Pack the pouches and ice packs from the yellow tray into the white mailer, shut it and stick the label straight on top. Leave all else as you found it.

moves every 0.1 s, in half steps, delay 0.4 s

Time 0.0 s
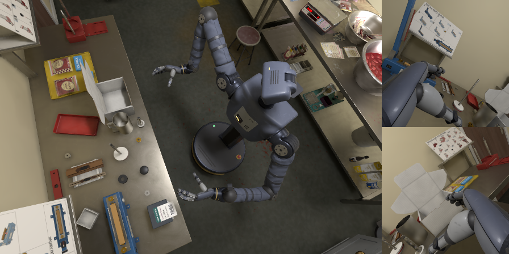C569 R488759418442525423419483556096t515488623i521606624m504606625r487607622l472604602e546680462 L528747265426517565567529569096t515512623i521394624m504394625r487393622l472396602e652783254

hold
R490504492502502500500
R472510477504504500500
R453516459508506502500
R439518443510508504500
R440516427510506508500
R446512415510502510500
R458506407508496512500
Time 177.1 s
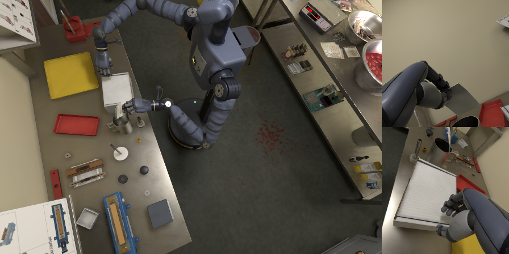C569 R411762429507600505492505400028t515525624i521568625m504568625r487569621l473570609e456706512 L442742366412546488544588516000t515459623i520450625m505448625r488455620l472451609e555769331

L464528599492496514500e454504577
L466532595492498512500e455496571
L472538577492498510500e463494555
L479542556494498508500
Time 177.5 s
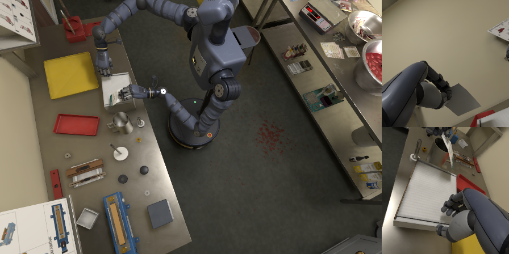C569 R411762429507600505492505400028t515525624i521568625m504568625r487569621l473570609e456706512 L434746388408536483535593511000t515459623i520450625m505448625r488455620l472451609e545774351

L489546528
L500546508
L508548500
L512546500
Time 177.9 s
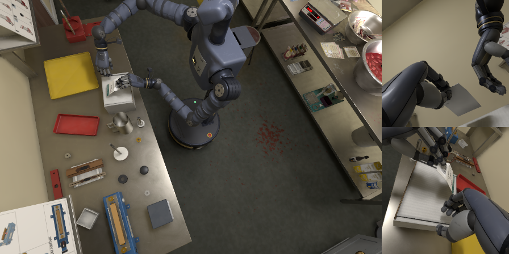C569 R411762429507600505492505400028t515525624i521568625m504568625r487569621l473570609e456706512 L428753406406527478526596506000t515459623i520450625m505448625r488455620l472451609e537773363

L510538500
L508528502
L506524502
L506520500
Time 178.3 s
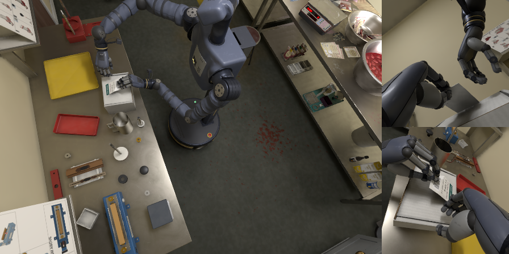C569 R411762429507600505492505400028t515525624i521568625m504568625r487569621l473570609e456706512 L428763409406526478525597506000t515459623i520450625m505448625r488455620l472451609e538774364

L504512500i500514494
hold
L500502500
Li496511495r501502499
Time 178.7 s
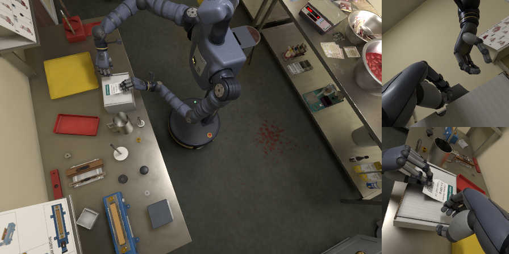C569 R411762429507600505492505400028t515525624i521568625m504568625r487569621l473570609e456706512 L429769409406526478525597506000t515459623i520450625m505448625r488454620l472451609e539774364

R500500496
R502502478
R503506458 Lt504484493i499514494
R503508442 Li500515494m499504498
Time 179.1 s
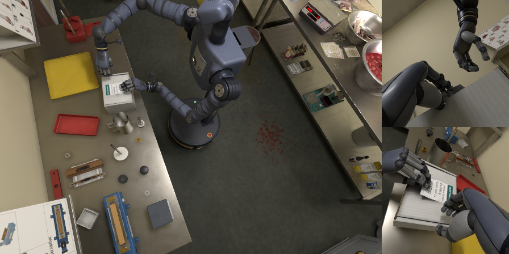C569 R411762429507600505492505400028t515525624i521568625m504568625r487569621l473570609e456706512 L430770409406526478525597506000t517460624i524451625m505449625r488454621l472451609e539774364

R505512434500502500500
R505520438 Li503517493m500503499
R505528450 Lm500502500
R503530472
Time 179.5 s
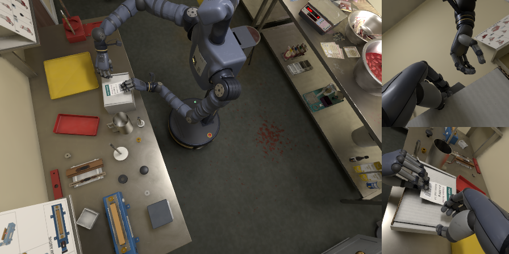C569 R411763423507600505492505400028t515525624i521568625m504568625r487569621l473570609e454707506 L430770409406526478526597506000t516459623i517449625m505450624r488454620l472451609e539774364

R500528490
R500524500 Lt502484494i502516493
R500520500
R500516500
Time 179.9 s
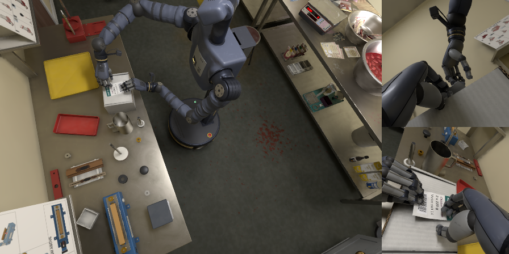C569 R412768411507600505492506401028t515525624i521568625m504568625r487569621l473570609e451709498 L430770409406526478526596506000t517460623i517449625m504450625r488455620l472451609e539774364

R500514502m500503501 Lt501487495i501511495m501502499
L498498500t500496499i500504499m500501500r500501500
Ri500502501m499505502 L498496500t500501500i499499500m500499500r500499500l500499500
Ri500503501 L498494500t500502500i498498500m499498500r500498500l500497500
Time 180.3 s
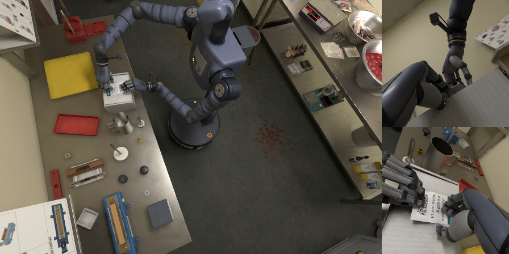C569 R412771410507600504491504400026t515525624i521567625m504566624r487569621l473570609e451711498 L430770409406526478526596506000t517460624i519450625m503450625r488454620l472451609e539774364

Rm499506502 L496494500t500503499i499493501m500496499r500496500l500496500
Rm500506503 L496492498t500503499i499493501m500495500r500495500l500495500
Ri501504501m500507503 L496492498t500510500i500487500m500488500r500484501l499486500
L498492498t499511500i501485500m500488501r500487501l500488500
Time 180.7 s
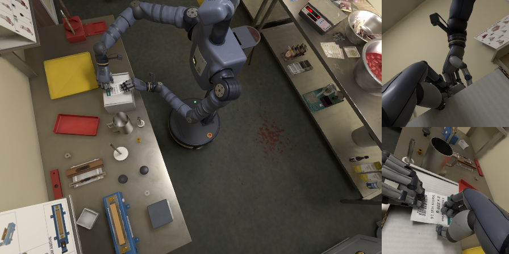C569 R412771410507600504491504400026t515525624i521567625m504566624r487569621l473570609e451711498 L430770409406526478526596506000t516463624i519451625m503449625r488453621l473451609e539774364

Rm499507503 L496492498t499510499i502488499r500491500
Rm499508503 L490488498t499507499m501497500r499495500l500494500
Ri500504501m499508504 L484480496t498505500i501498500
L480476494i501500500e478490490
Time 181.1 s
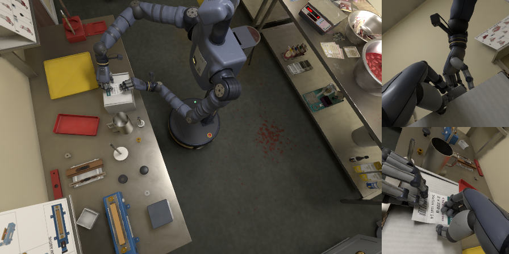C569 R412771411507600504491504400027t515525624i521567625m504566624r487569621l473570609e451711498 L429768409406526478525597506014t516471624i518444626m503440625r488443621l472440609e539774364

Rm499508504 L480476494t499500501r500499500e472486481
L482480494t499498500e478488486
Rm500509503 L488478496t499496500e488494494
Rm500510504 L494460498t499493499
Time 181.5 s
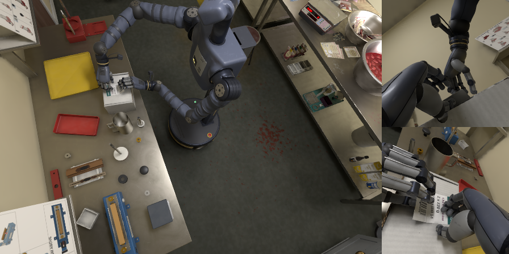C569 R412771411506600504491504400027t515525624i521568626m504567624r487569621l473570609e451711498 L427764409406526478525597506030t515479624i520434625m504435625r487435621l472432609e536773364

L498440500t499489499
Rm499511504 L502432500t499482498
L508434502t500474498
Ri499504501 L512448502t499467497
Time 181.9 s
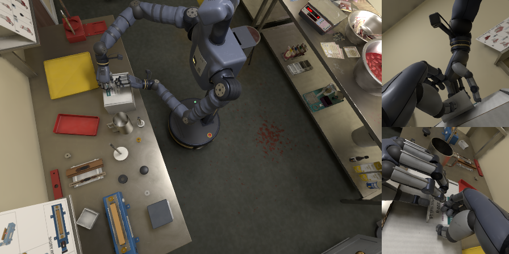C569 R412771411506600503491504400027t515525624i521569626m504566625r487569621l473570609e451711498 L425760408406526478526596506037t515487625i521435625m504435625r487435621l472432609e533771362

Rm500504501 L512474504t500472496
L510484504t500473495
Rm500504501 Lt500472494
Rm500501500 Lt501476494
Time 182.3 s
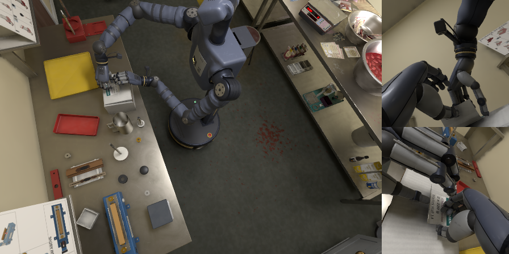C569 R412770410507600503491503400030t515525624i521569626m504571626r487569621l473570609e451711498 L425748408406526478526596506037t515487625i521435625m504435625r487435621l472432609e533771362

Ri500499500m500499501 Lt501491497
Rm500498501 Lt501500500
Rm500498501 Lt500505502
Rm500497501 L496504500t500509503
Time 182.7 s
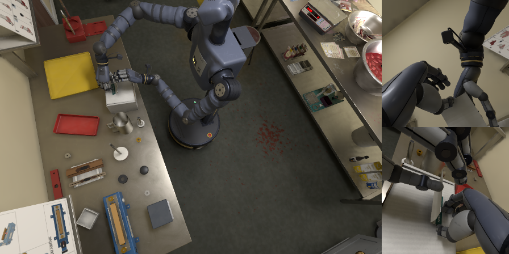C569 R412770410506600503491503400032t515525624i521570626m504573626r487569621l473570609e451711498 L427745408406526478525597506012t514461621i521435625m504435625r487435621l472432609e533771362

Ri500499500m500496501 L494506500t500511503
Lt500511503
Rm500495501 L496502502t500510502
Rm500495501 Lt500508501
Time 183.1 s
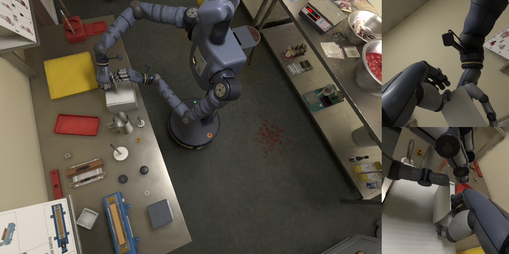C569 R412770410506600503492503400031t515525624i521569626m504573625r487569621l473570609e451711498 L426746408406526478525597506010t515460621i521435625m504435625r487435621l472432609e533771362

Rm500494501 Lt500506501
Rm500494500
Rm500494500 Lt500502500
hold
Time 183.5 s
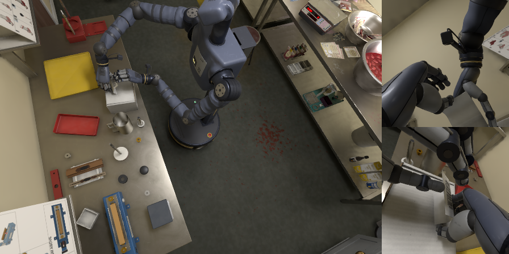C569 R412770409506600503492503400030t515525624i521568626m504571626r487569621l473570609e451711498 L426746408406526478525597506023t515473624i521435625m504435625r487435621l472432609e533771362

L498500502
Rm500496500 L498494502
L498488502t500499500
L498486502
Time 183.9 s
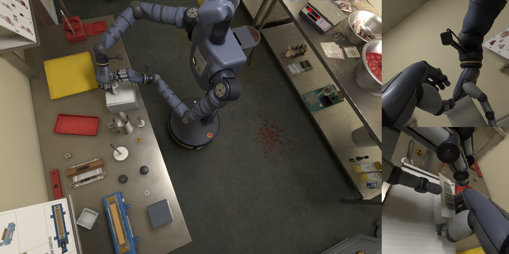C569 R412771410506600503492503400028t515525624i521568626m504568626r487569621l473570609e451711498 L426746408406526478525597506027t515477625i521435625m504435625r487435621l472432609e533771362

Rm500498500 L498488500t500498500
L498492500
Lt500498500
Rm500500501
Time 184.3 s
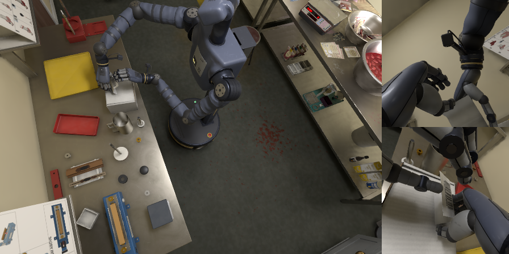C569 R412771410506600503492504400027t515525624i521568626m504567625r487569621l473570609e451711498 L426745408406526478525597506027t515477624i521435625m504435625r487435621l472432609e533771362

hold
hold
Rm500501501
L500500500
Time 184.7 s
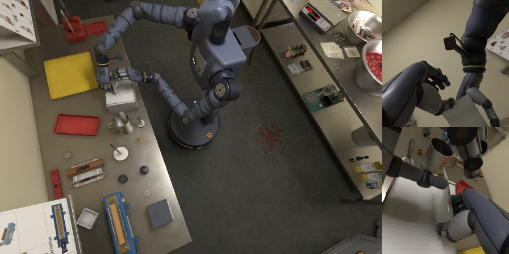C569 R412771410506600503492504400027t515525624i521568626m504566625r487569621l473570609e451711498 L426743408406526478525597506025t515475624i521435625m504435625r487435621l472432609e532771362

Ri501500499
Rm500502502 Lt499501500
hold
hold
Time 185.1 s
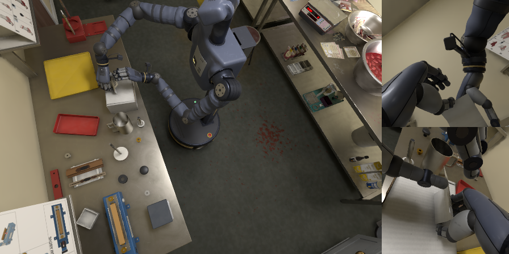C569 R412771410506600503492504400027t515525624i521568626m504567624r487569621l473570609e451711498 L426743408406526478525597506025t515474624i521435625m504435625r487435621l472432609e532771362

Rm500502502
Ri499500501
R500510504m499503503 L498500502
R500502502
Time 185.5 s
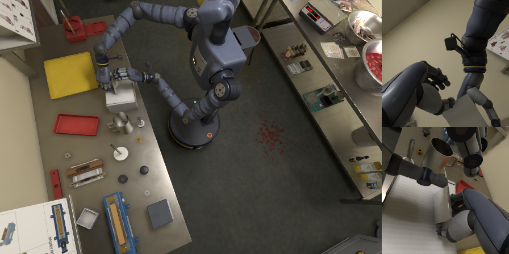C569 R412771410506600503492504400028t515525624i522568625m504567624r487569621l473570609e451711498 L426743408406526478525597506025t515475624i521435625m504435625r487435621l472432609e533771362

R500498494
R500498488m500504502
R506498486
R512498492m500504501 L500500498t501500500
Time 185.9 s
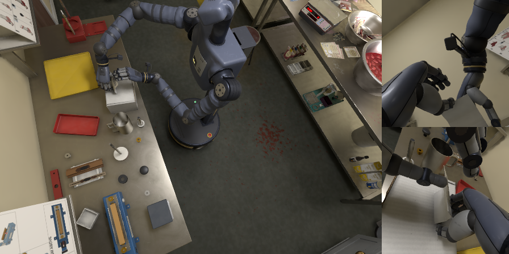C569 R412771410506600504492504400028t515525624i521568626m504567625r487569621l473570609e451711498 L426743408406526478525597506025t514475624i521435625m504435625r487435621l472432609e533771362

R516500498m500503500
R516500504
R512500504m500500499 L498496500e492494494
Rm500498499 L496492500e486490490
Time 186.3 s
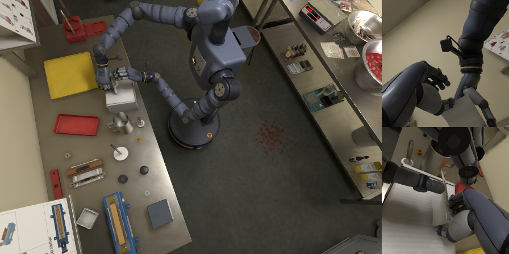C569 R413770408507600505491505401029t515525624i521568626m504569627r487569621l473570609e451710496 L426743408406526478526597506025t514475624i521435625m504435625r487435621l472432609e533771362

L496488498e484488488
Rm500498499 L496488498e484490488
L496486498e486492492
L496486500
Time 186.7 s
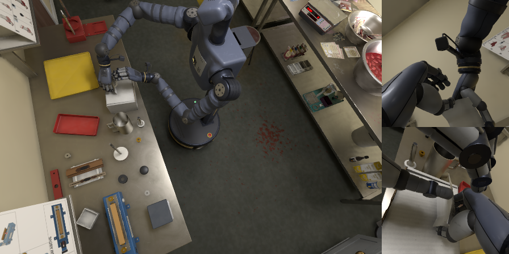C569 R415770408507600505491505401030t515525624i521568626m504571626r487569621l473570609e451710498 L426742408406526478525597506025t515475624i521435625m504435625r487435621l472432609e531770361

L498490500
hold
Lt500500501
hold
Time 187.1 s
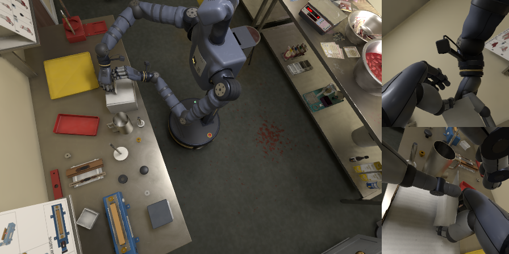C569 R415770408507600505491505401028t515525624i521568626m504569625r487569621l473570609e451710498 L425740408406526478526597506025t515475624i521435625m504435625r487435621l472432609e528768360

Lt499500500
L500500500
hold
L502498498
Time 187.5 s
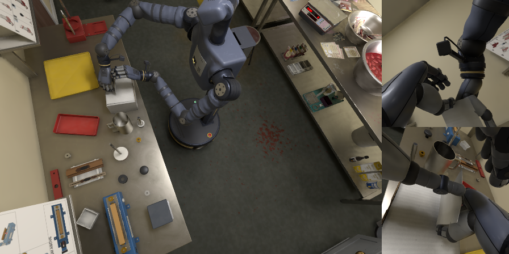C569 R415770408507600505492505401028t515525624i521568626m504569625r487569621l473570609e451710498 L425739408406526478526597506026t515475625i521435625m504435625r487435621l472432609e528768360

hold
hold
hold
R494496504 Lt500501500
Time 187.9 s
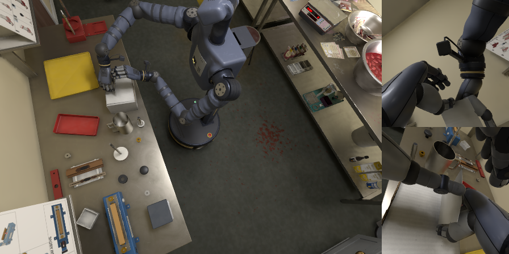C569 R415770408507600505492505401028t515525624i521568626m504569625r487569621l473570609e451710498 L425739408406526478526597506025t514475625i521435625m504435625r487435621l472432609e528768360

R490492508
R486488516 Lt501500500
R484488524 Lt501500500
R483484536 L500496500
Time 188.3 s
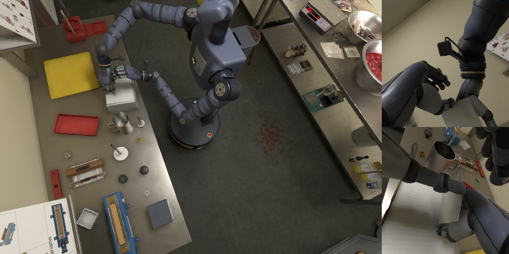C569 R415770409507600505492505401028t515525624i521568626m504569625r487569621l473570609e451710498 L425738408406526478526597506026t514475625i521435625m504435625r487435621l472432609e528768360

R487482548 L498492500
R495482556 L496490500
R499484558 L496492500t500499500
R503486554 L494494500
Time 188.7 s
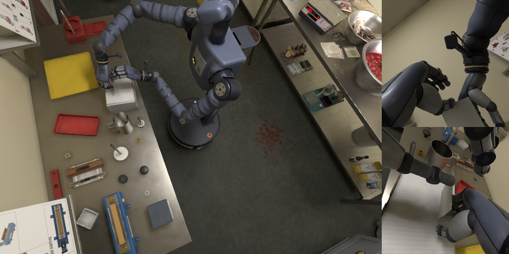C569 R412767414507600505491505401028t515525624i521568626m504569625r487569621l473570609e452709501 L425738408406526478526597506026t515476625i521435625m504435625r487435621l472432609e528768360

R505488548 L492496498
R507492540 L488496498e486490496
R505494532 L486498498e482486490
R504496516 L484498496e480484490
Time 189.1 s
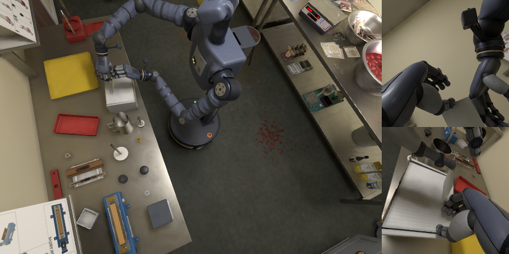C569 R412764425507600505491505401028t515525624i521568626m504569625r487569621l473570609e455707510 L424737408406526478525597505026t515475625i521435625m504435625r487435621l472432609e527768360

L486500496e482486490
L488500496e486490494
R500500500 L490500496
L492498498
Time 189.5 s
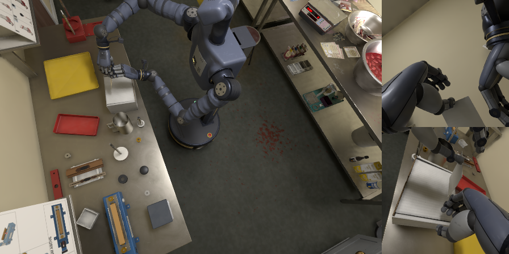C569 R413762432507600505491505401028t515525624i521568626m504569625r487569621l473570609e458706515 L421736407406526478525597506025t515475625i521435625m504435625r487435621l472432609e524765359

L492498500t499500500
L492500500e490492498
L492500498e486488492
L492500498e486486490
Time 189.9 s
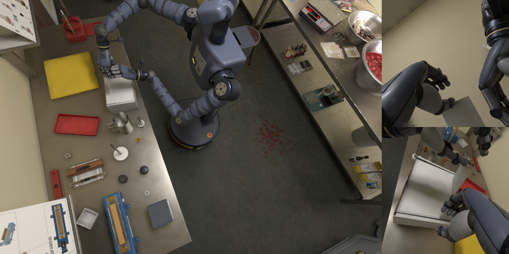C569 R413762432507600505492505401028t515525624i521568626m504569625r487569621l473570609e458706515 L418736407406526478526597506025t515475625i521435625m504435625r487435621l472432609e522764358

L492500498e486488492
Le492492494
hold
hold
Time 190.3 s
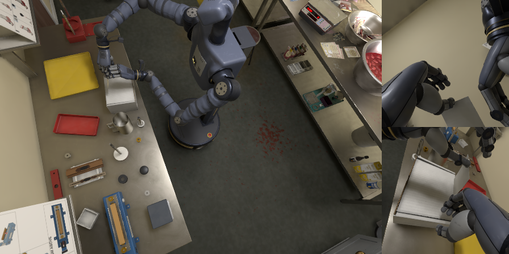C569 R413762432507600505491505401028t515525624i521568626m504569625r487569621l473570609e458706515 L417736407406526478525597506025t514475625i521435625m504435625r487435621l472432609e519761357

hold
Lt501501500
hold
L502504498504500500500
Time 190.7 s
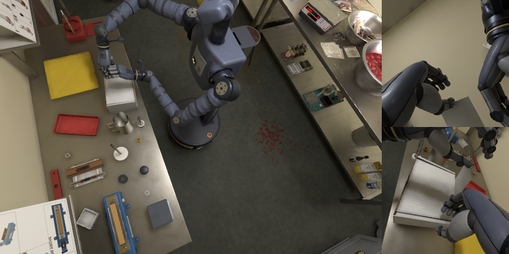C569 R413762432507600505491505401028t515525624i521568626m504569625r487569621l473570609e458706515 L416736406406526478525597506025t514475625i521435625m504435625r487435621l472432609e518760356

L506506498506502502500
L508508498508502504500
L508508498508502504500
L508510498510502502500t500499499
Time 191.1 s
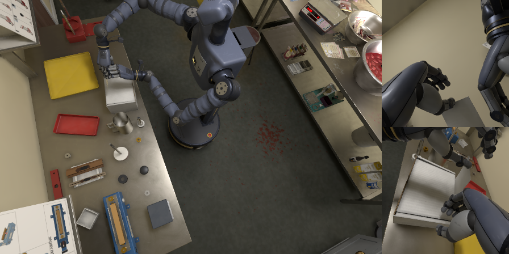C569 R413762432507600505491505401028t515525624i521568626m504569625r487569621l473570609e458706515 L416736406406526478526596507026t515476625i521435625m504435625r487435621l472432609e519761356

L508510498510502502500
L508510498506502502500
L508510500t499500500
L508510502
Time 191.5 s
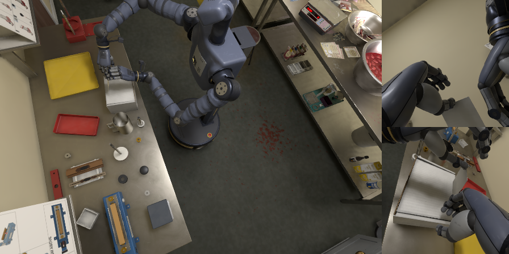C569 R413762432507600505492505401028t515525624i521568626m504569625r487569621l473570609e458706515 L418738406405525482524596512026t515476625i521435625m504435625r487435621l472432609e520762356

L512512502500500502500
L518512504
L524514506500500504500
L528514507t500499501
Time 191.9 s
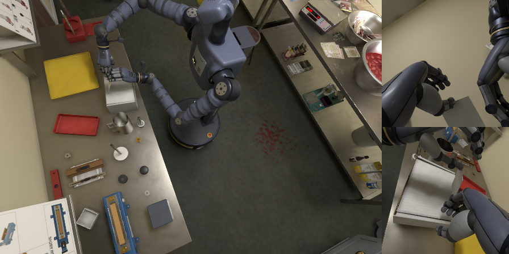C569 R413762432507600505492505401028t515525624i521568626m504569625r487569621l473570609e458706515 L419740406405525483523596515025t515475624i521435625m504435625r487435621l472432609e522763355

L528516507498500504500
L526518507498500504500
L524520506500500504500
L524522506500500504500
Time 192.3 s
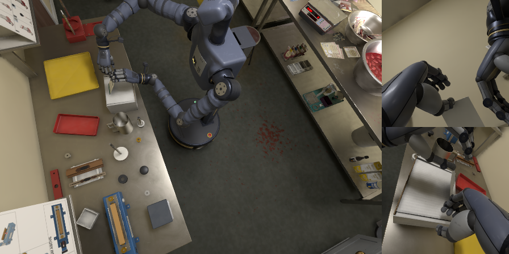C569 R413762432507600505492505401028t515525624i521568626m504569625r487569621l473570609e458706515 L424743407404523483521597515025t514475624i521435625m504435625r487435621l472432609e525765355

L524522504498500504500t501501500
L520524504498500504500
L518526504500500504500
L516528502500500504500
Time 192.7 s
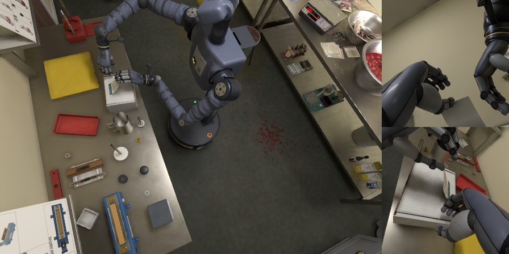C569 R413762432507600505492505401028t515525624i521568626m504569625r487569621l473570609e458706515 L429747409403520483518597514024t515474625i521435625m504435625r487435621l472432609e529767355

L516528502498500504500
L512528502e502502500
L510526502500500502500t500501499
L506520502
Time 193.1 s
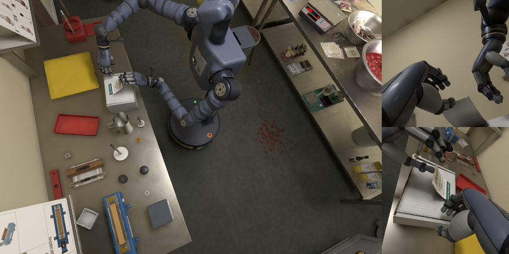C569 R413762432507600505492505401028t515525624i521568626m504569625r487569621l473570609e458706515 L433753409403517483515598513025t515475625i521435625m504435625r487435621l472432609e531769355

L506518502t499501499
L504514502t499500500
L504514500
L502510500
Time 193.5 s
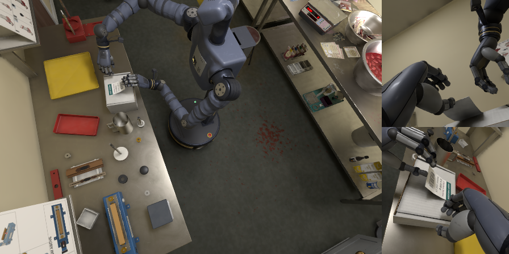C569 R413762432507600505492505401028t515525624i521568626m504569625r487569621l473570609e458706515 L436758410403515483513598513026t515476624i521435625m504435625r487435621l472432609e532770355

Lt500499500
hold
hold
R502500488 L502502498
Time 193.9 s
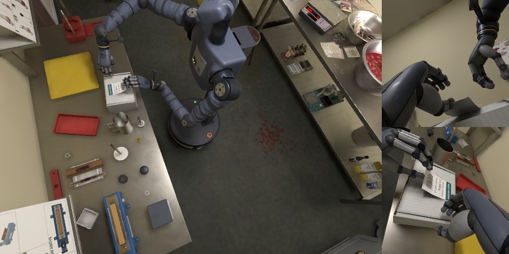C569 R413762432507600505492505401028t515525624i521568626m504569625r487569621l473570609e458706515 L436761410403515483513598513026t515476624i521435625m504435625r487435621l472432609e533770355

R503500474
R503500456 L502504496
R505500446 L502506496t500499500
R507506438 L502506496
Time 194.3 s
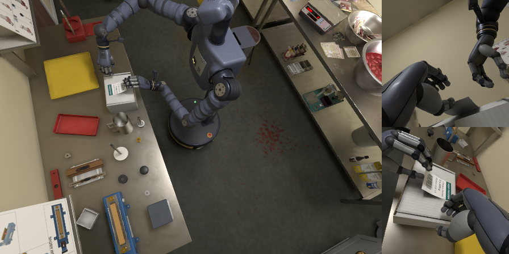C569 R413762432507600505491505401028t515525624i521568626m504569625r487569621l473570609e458707515 L436761410403515483513598513026t515475624i521435625m504435625r487435621l472432609e533770355

R507512436 L502504496
R509522440
R509530450 Lt501500501
R507532470
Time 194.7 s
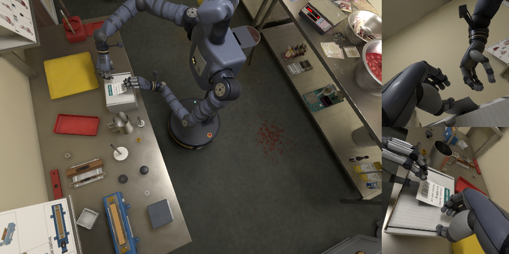C569 R414763421507600505492505401028t515525624i521568626m504569625r487569621l473570609e454707507 L437762409403515483513598513025t515475624i521435625m504435625r487435621l472432609e534770355

R502528486 L500500502
R502524496
R502518498
R502514500
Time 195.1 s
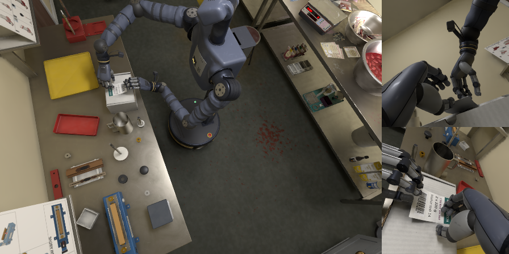C569 R415768410507600505492506401028t515525624i521568626m504569625r487569621l473570609e451710499 L437763409403515483513598513025t515475625i521435625m504435625r487435621l472432609e534770355

R502514500 Lt500500499
R504512492i501502500m501502502 Lt499498499
R508512484i501503500m501503502 Lt499497499
R518512476i501505501e496492488
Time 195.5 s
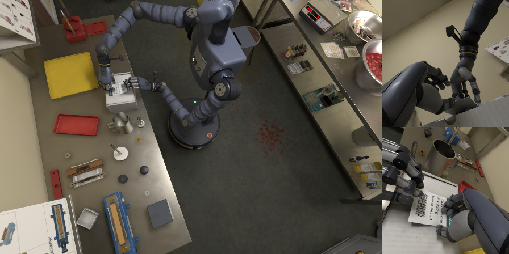C569 R415771409507600504491504400027t515525624i521566625m504567624r487569621l473570609e451711499 L437763409403515483513598513025t516475625i521435625m504435625r487435621l472432609e534770355

R526512481m500507503e496496490
R522512504i500506501m500508503
R511512532502500498500i500506501m500508503
R503514548i500505501m500507503
